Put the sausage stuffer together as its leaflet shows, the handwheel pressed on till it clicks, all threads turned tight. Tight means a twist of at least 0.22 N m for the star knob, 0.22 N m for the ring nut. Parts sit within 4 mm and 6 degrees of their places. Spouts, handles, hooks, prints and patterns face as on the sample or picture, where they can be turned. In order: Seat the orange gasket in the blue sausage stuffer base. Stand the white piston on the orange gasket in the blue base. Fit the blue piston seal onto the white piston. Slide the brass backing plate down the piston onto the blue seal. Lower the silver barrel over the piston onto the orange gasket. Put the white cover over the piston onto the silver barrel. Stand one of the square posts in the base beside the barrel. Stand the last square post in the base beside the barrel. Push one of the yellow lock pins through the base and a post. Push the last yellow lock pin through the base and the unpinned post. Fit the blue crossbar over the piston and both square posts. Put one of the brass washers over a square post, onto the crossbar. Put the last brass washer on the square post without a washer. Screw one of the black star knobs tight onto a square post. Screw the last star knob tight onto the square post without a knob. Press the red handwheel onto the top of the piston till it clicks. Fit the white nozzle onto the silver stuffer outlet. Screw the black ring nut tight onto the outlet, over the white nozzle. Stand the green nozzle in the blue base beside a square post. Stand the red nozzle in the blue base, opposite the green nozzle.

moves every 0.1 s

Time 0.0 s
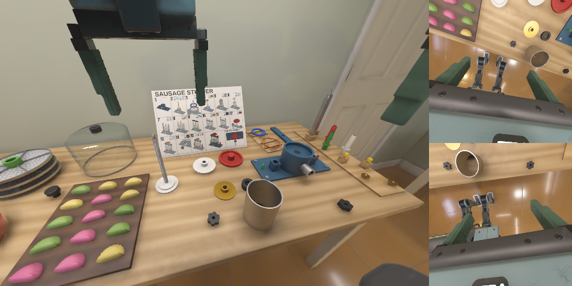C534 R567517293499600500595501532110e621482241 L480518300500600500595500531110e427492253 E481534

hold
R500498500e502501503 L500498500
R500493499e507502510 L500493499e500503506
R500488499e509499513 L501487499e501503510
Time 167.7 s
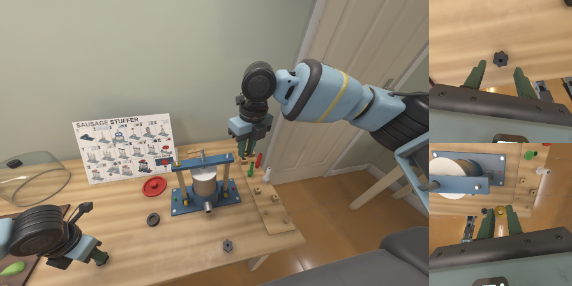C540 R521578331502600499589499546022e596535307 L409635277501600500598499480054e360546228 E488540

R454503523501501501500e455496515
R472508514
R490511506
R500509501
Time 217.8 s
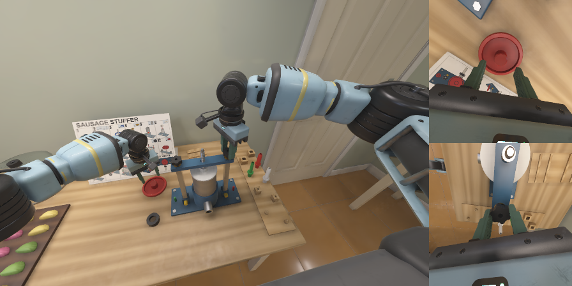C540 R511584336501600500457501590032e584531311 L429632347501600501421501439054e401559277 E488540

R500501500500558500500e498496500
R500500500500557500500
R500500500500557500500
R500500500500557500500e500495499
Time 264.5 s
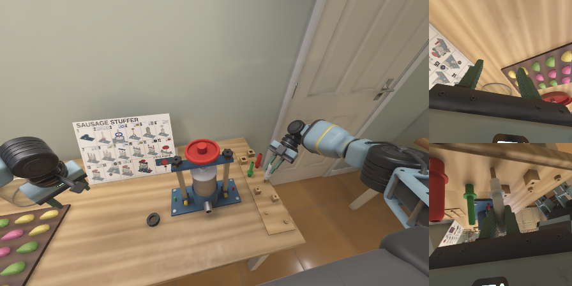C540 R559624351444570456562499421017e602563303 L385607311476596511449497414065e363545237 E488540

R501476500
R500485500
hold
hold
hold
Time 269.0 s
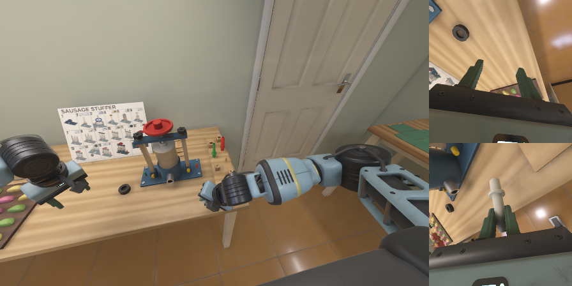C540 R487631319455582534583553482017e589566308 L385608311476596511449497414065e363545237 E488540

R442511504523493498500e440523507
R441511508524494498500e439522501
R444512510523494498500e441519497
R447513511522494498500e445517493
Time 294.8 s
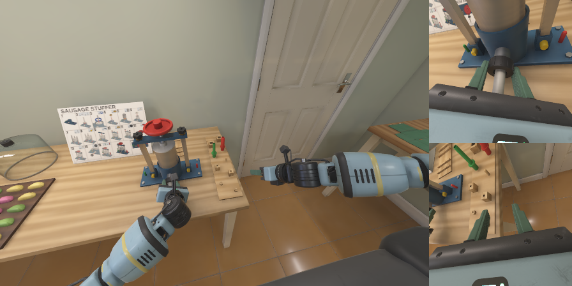C540 R545623349459569559591526533044e627547285 L449636345459543580586548518045e419616243 E488540

L499501500492499537500
L499500500492499536500
L500500500493499531500
L500500500495499523500
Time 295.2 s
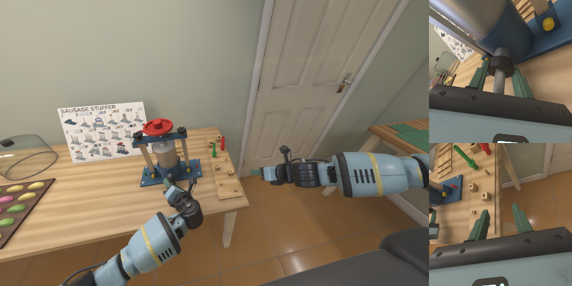C540 R545624349459569559591526533044e627547285 L449635345441527576552585511045e425613250 E488540

L500501500497499513500
hold
hold
L501501500500500499512
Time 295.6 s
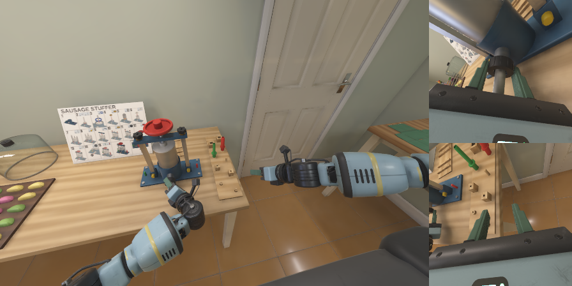C540 R545623349459569559591526533044e627547285 L449636345439523576545589509047e426612251 E488540

hold
hold
hold
L500500500501500498500
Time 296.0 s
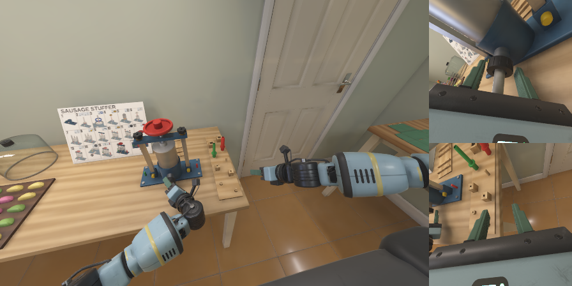C540 R545623349459569559591526533044e627547285 L449636345439524576546588509057e427612251 E488540

L500501500504500485500e493501496
L500502500506500470500
L500501501507500463500
L501500500508500463500
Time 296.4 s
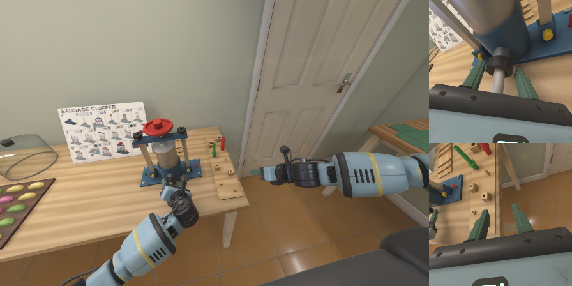C540 R545624349459569559591526533044e627547285 L449636345453541579579559516057e422614247 E488540

L501500500508500463500e484507482
L501501500508500463500
L501501501508500463500
L501500501508500463500
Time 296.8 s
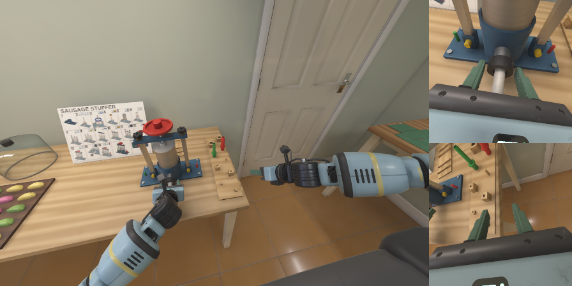C540 R545623349459569559591526533044e628547285 L450636345479550584598505521057e417617238 E488540

L501500500508501463500e487504478
L501500500508501463500
L501499500508500463500
L502500500508500463500e495505478
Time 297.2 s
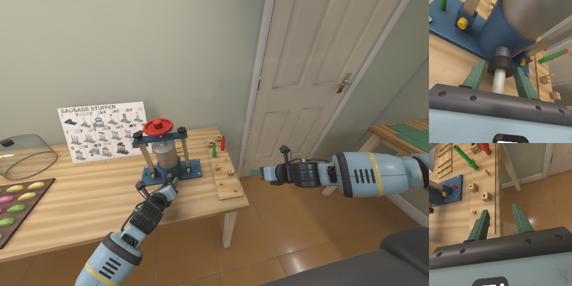C540 R545623349459569559591526533044e627547285 L450636345507543590584449518057e413620228 E488540

L501499500508500463500
L500499500508500464500
L501499500507500469500
L501499500506500477482
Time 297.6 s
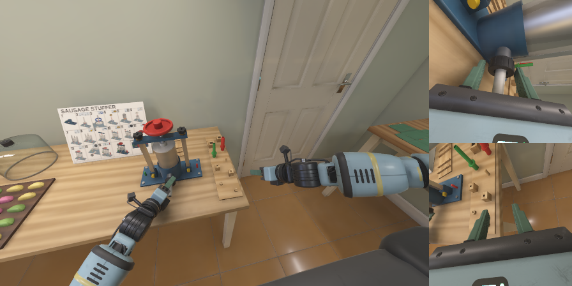C540 R545623349459569559591526533044e627547285 L451635345524525594550414510057e412622221 E488540

L500499501504500487500
hold
hold
L500501500499500503500
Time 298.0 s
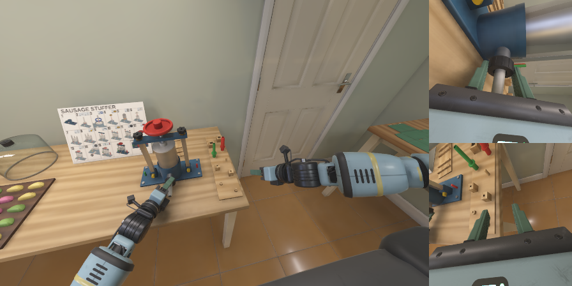C540 R545623349459569559591526533044e627547285 L451635345526521594543410508045e413622220 E488540

L500502500496500516492
L500502500494500530500e495496512
L499502500492500537500
L499502500492500538500
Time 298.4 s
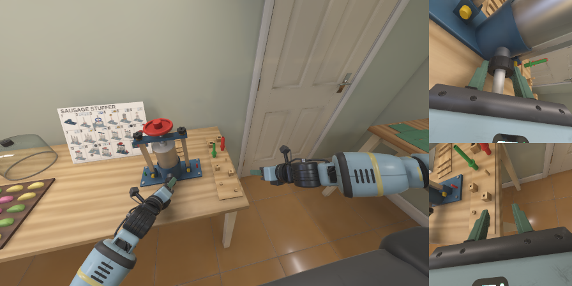C540 R545623349459569559591526533044e627547285 L450635345512539592577438516045e411620224 E488540

L499502500492500538500
L499502500491500538500
L499502500491500537500
L499501500492500537500e508493525
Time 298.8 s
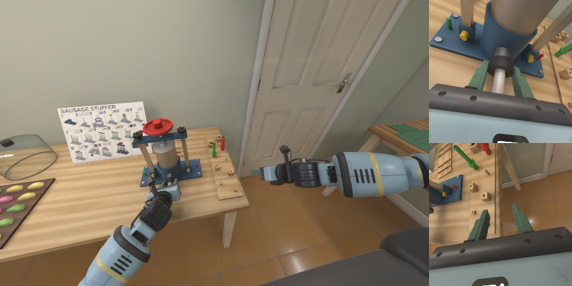C540 R545623349459569559591526533044e627547285 L450636345486549586598492520045e414619233 E488540

L499501500492500537500
L499501500491500537500
L499501500491500538500
L499501500492499538500e514492522
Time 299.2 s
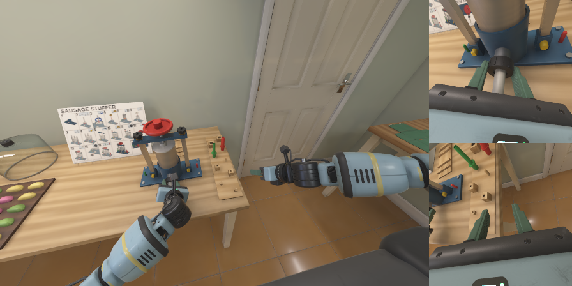C540 R545623349459569559591526533044e627547285 L449636345459543580586548518045e419616243 E488540

L499501500492499537500
L499500500492499536500
L500500500493499530500
L500500500495499523500
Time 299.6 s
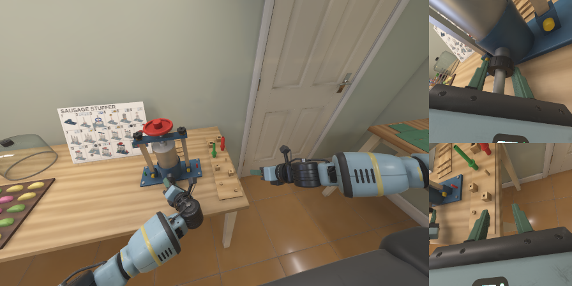C540 R545623349459569559591526533044e627547285 L449635345441527576552585511045e425613250 E488540

L500501500497500513500
L500501500499500504500
hold
hold
L501501500500500500511
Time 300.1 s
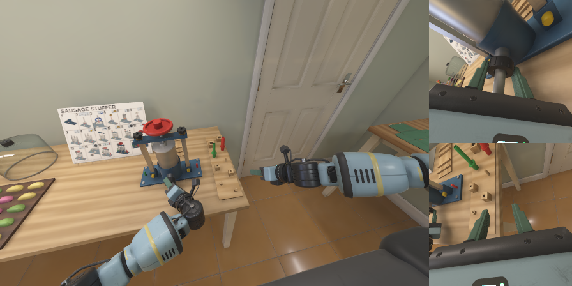C540 R545623349459569559591526533044e627547285 L449635345439523576546589509045e426612252 E488540

hold
hold
hold
L500500500502500491500
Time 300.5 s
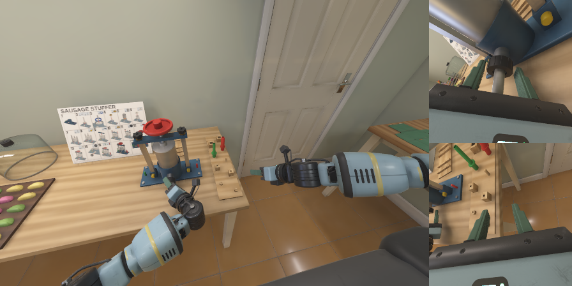C540 R545623349459569559591526533044e627547285 L449636345439523576545589509056e426612252 E488540

L500501501505500476500e490502493
L500501501507500466500
L500501500508500463500
L501501500508500463500
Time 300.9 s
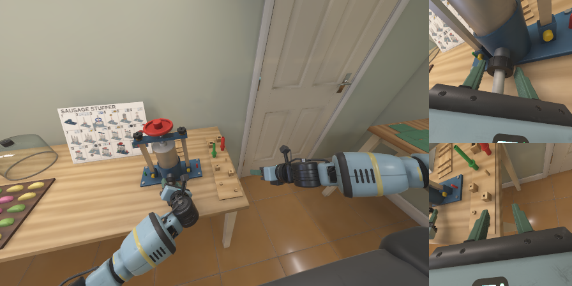C540 R545623349459569559591526533044e627547285 L449636345453540579579559517056e421614246 E488540

L502500500508500463500e484506481
L501500500508500463500
L501501500508501463500
L501501500508501463500
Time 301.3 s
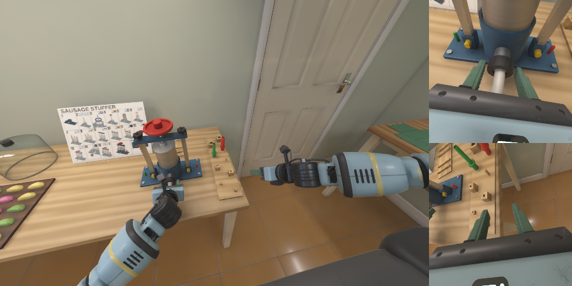C540 R545623349459569559591526533044e627547285 L450636345480550584598505520056e415617237 E488540

L501500501508500463500e489505478
L502499501508500463500
L502500500508500464500
L501500500508500463500
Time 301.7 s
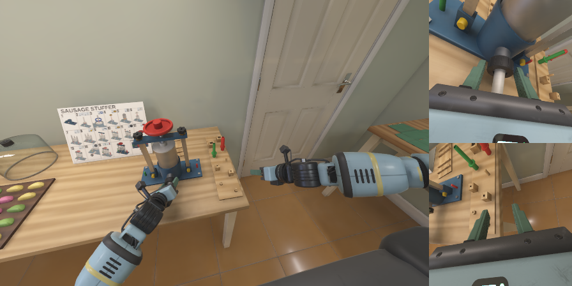C540 R545623349459569559591526533044e627547285 L451636345507543590584450518056e412620227 E488540

L500499500508501463500
L500499500508501467500
L501499500506500473500
L501499500504500482482
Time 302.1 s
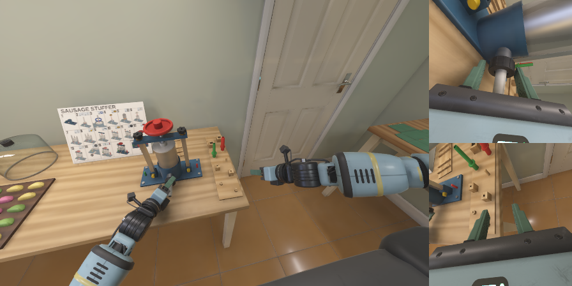C540 R545623349459569559591526533044e628547285 L450635345524525594550414510056e413622221 E488540

L500499500502500492500
L500500500
hold
L500502500498500509500e497498503
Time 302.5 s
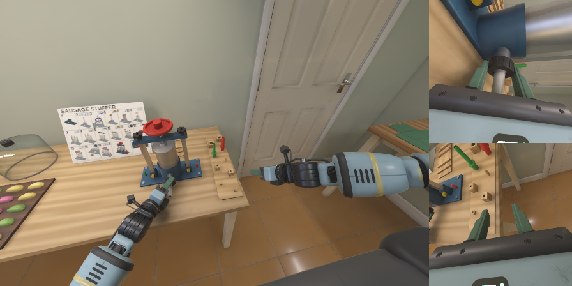C540 R545623349459569559591526533044e627547285 L450635346526521594543410508045e413622220 E488540

L500502500495500524492
L500502500493500534500
L500502500492500538500
L500502500492500538500e500494521
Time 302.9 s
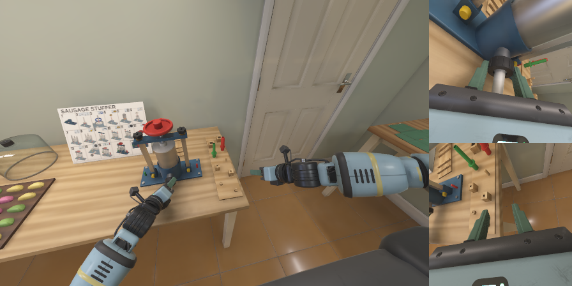C540 R545624349459569559591526533044e627547285 L450635345512539591577439516045e412620225 E488540

L499502500492500538500
L499502500492500538500
L499502500492500538500
L499502500492500538500e510494525
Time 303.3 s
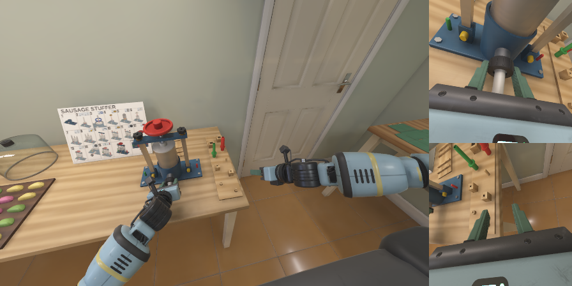C540 R545624349459569559591526533044e627547285 L450636345486549586598492520045e414618235 E488540

L499502500491500538500
L499501500491500538500
L499501500492500538500
L499501500492499538500e515492521
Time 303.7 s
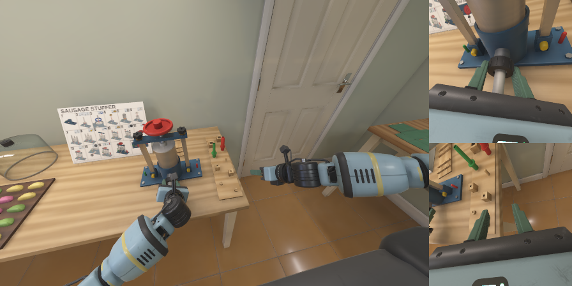C540 R545623349459569559591526533044e627547285 L449636345459543580586548518045e420615244 E488540

L499501500492499537500
L499501500492499534500
L499501500494499528500
L500501500496499519500
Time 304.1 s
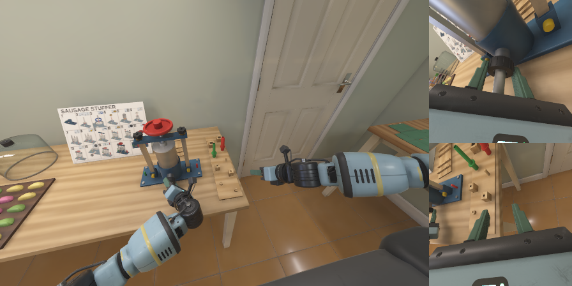C540 R545623349459569559591526533044e627547285 L449635345441527576553584511045e425612251 E488540

L500501500498499509500
hold
hold
L500500500500500500500
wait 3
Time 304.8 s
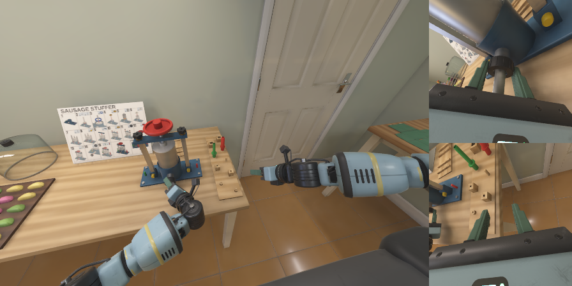C540 R545623349459569559591526533044e627547285 L449635345439524576546588509045e426612252 E488540

L500500500500500500511
hold
hold
hold
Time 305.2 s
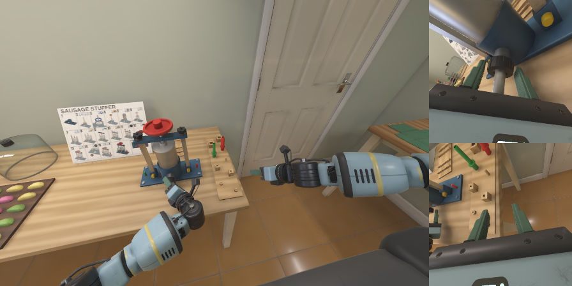C540 R545623349459569559591526533044e627547285 L449635345439524576546588509056e426612252 E488540

L500500500501500494500
L501502500504500480500
L501503500507500468500
L500502500508500463500
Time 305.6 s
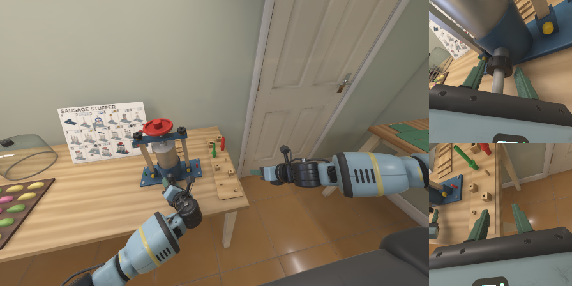C540 R545623349459569559591526533044e627547285 L449636345447535577567572514056e424614248 E488540

L501501500508500462500e484506483
L501500500508500463500
L501500501508500463500
L501501500508500463500
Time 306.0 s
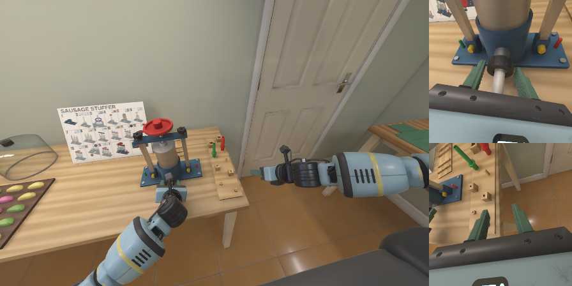C540 R545623349459569559591526533044e627547285 L450636345471549582595522520056e418617240 E488540

L501500500508500463500e486505478
L502500500508501463500
L501500501508501464500
L501500500508500464500
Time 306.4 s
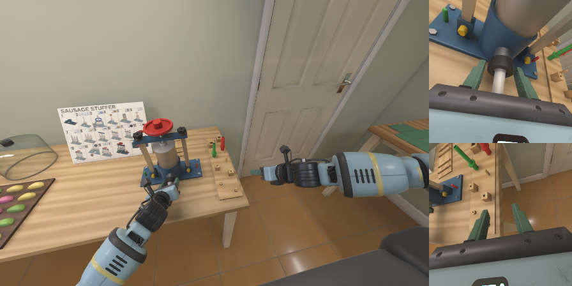C540 R545623349459569559591526533044e628547285 L450636346499547588592465519056e413619230 E488540

L502499500508500463500
L501500500508501463500
L500500500508501465500
L500499500506500471500
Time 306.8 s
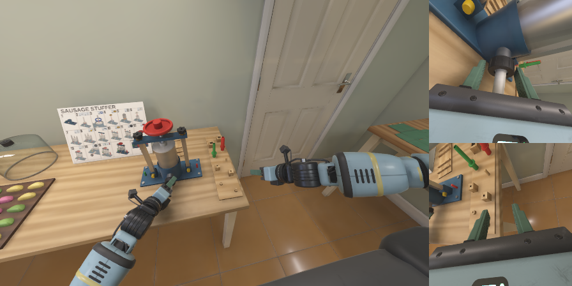C540 R545623349459569559591526533044e627547285 L450635346521530593560421512056e412621222 E488540

L501499500505500480482
L501499500503500491500
hold
L499501500500500500500
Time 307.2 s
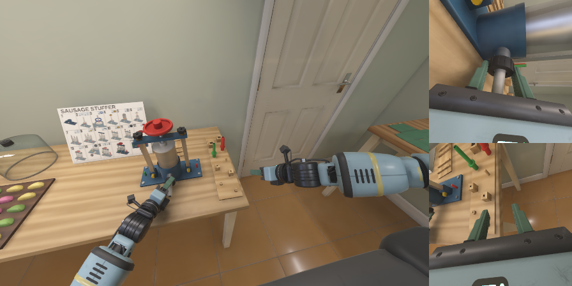C540 R545623349459569559591526533044e627547285 L451635346526521594544410508045e413622220 E488540

L499501500498500506500
L499502500495500520492e496497507
L499502500493500533500
L499502500492500538500
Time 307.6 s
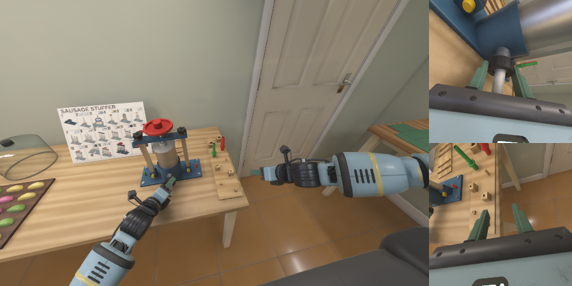C540 R545623349459569559591526533044e627547285 L450635346518533593566426513045e412621223 E488540

L499502500492500537500e500495520
L499502500492500537500
L499501500492499537500
L499501500492499537500e508494524
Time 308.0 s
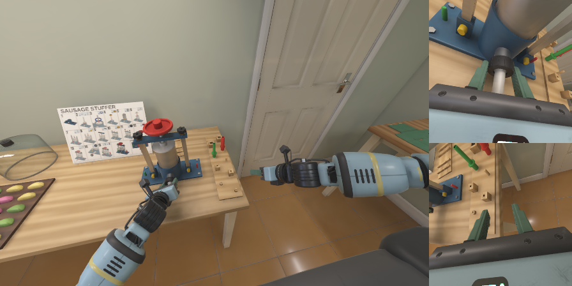C540 R545623349459569559591526533044e627547285 L450635345495548588595475519045e413619232 E488540

L499501500492499537500
L499501500492499537500
L499501500492499537500
L499501500492499537500e514492522
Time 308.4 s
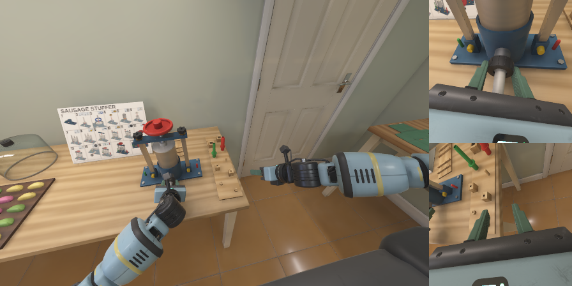C540 R545623349459569559591526533044e627547285 L449636345467547582593533519045e418616242 E488540

L499500500492499537500
L499500500492499536500
L500500500493499534500
L500500500494500529500
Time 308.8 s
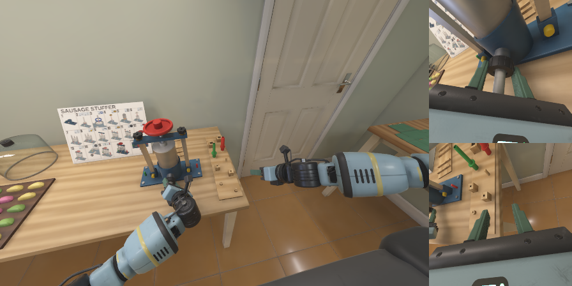C540 R545623349459569559591526533044e627547285 L449636345444532577561578512045e424613250 E488540

L500500500496500520500
L501501500498500510500
L501501500500500503500
hold
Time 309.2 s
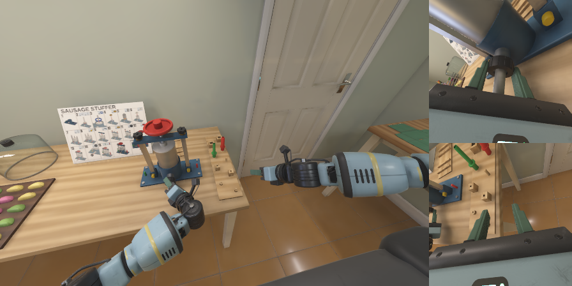C540 R545623349459569559591526533044e627547285 L449636345439524576545589509045e426612252 E488540

hold
L501501500501500499511
hold
hold
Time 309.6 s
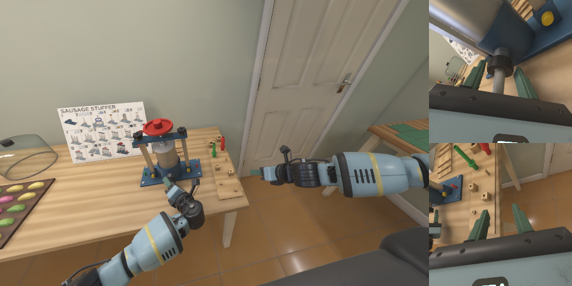C540 R545623349459569559591526533044e627547285 L449636345439524576546589509056e427612251 E488540

hold
L500500500501500494500
L500501500504500480500e491502495
L501501500507500468500
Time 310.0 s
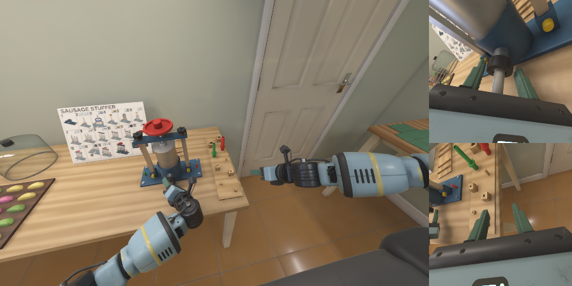C540 R545623349459569559591526533044e627547285 L449636345444532577562577513056e425613250 E488540

L500501501508500463500
L501501501508500462500
L501501500508500463500e484506481
L501500500508500463500
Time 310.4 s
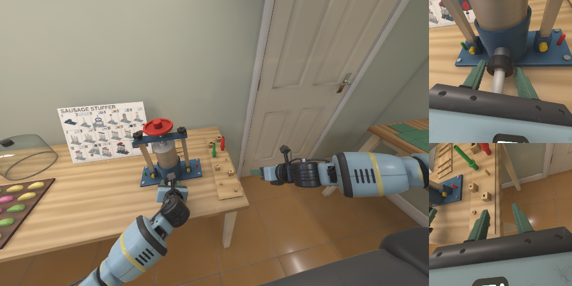C540 R545623349459569559591526533044e627547285 L450636345468548582593529520056e419616243 E488540

L501500501508501463500
L501500500508501463500
L501500500508500464500e488505478
L501500500508500463500
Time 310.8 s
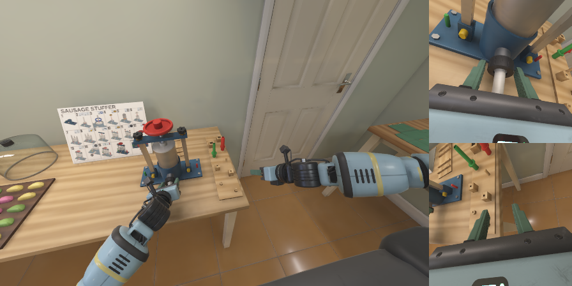C540 R545623349459569559591526533044e627547285 L450636346496548588594472520056e413618233 E488540

L501500500508500463500
L501500500508500463500
L501500500508501464500
L501499500508501466500
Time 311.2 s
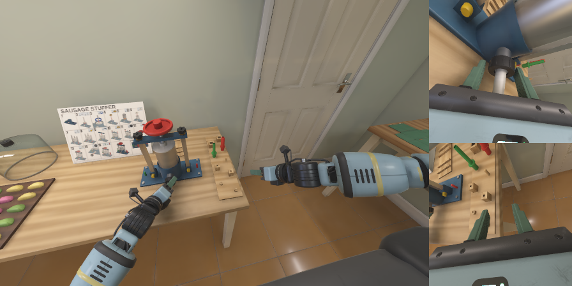C540 R545623349459569559591526533044e627547285 L450635346519532593565425513056e412621224 E488540

L501498500507500471500
L501499500505500479482
L500500500502500490500
hold
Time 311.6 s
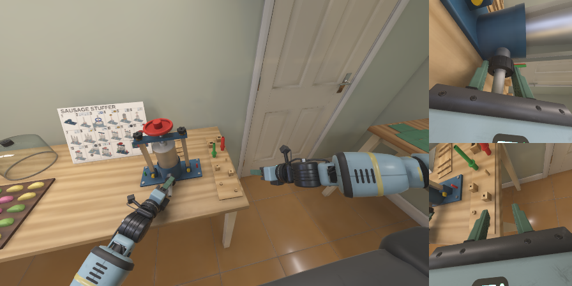C540 R545623349459569559591526533044e627547285 L450635346526521594543410508044e413622220 E488540

hold
L500501500498500506500
L500502500495500521493e496497507
L499502500493500533504
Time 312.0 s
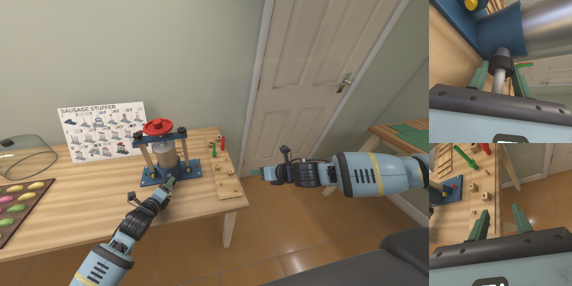C540 R545623349459569559591526533044e627547285 L450635346521530593561421512044e412621222 E488540

L499502500492500537500
L499502500492500538500
L499502500492500537500e502494522
L499502500492500537500
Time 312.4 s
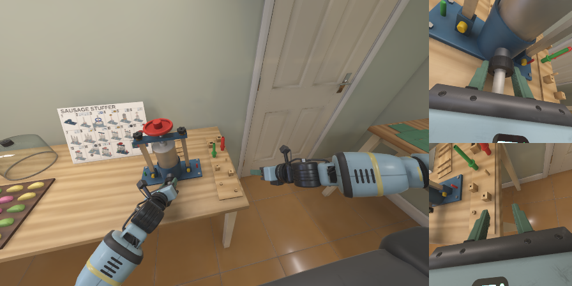C540 R545623349459569559591526533044e627547285 L450635346498547588593468519044e412619229 E488540

L499502500492500537500
L499502500492500538500
L499501500492499538500e512493525
L499501500492499537500
